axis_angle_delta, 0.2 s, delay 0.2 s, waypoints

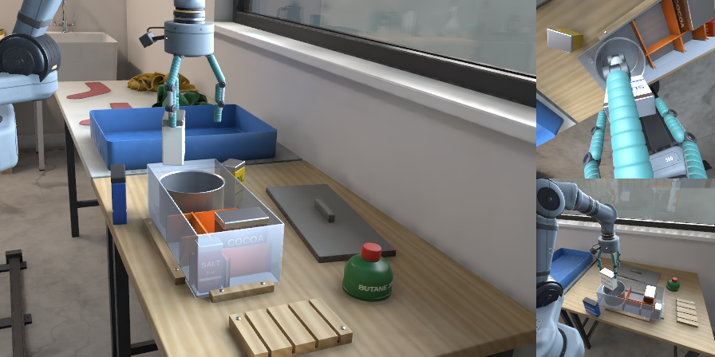R 499 -40 250, 0 0 -100, 21 -98 0, 107. Base. Camera 166 -1205 554, 39 86 -34, 92 -39 5

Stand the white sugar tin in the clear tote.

position: -1.0 -11.2 -1.5; rotation: 0.01 0.02 1.00 14.1; gripper: 9.8
base: 0.0 -0.1 0.0
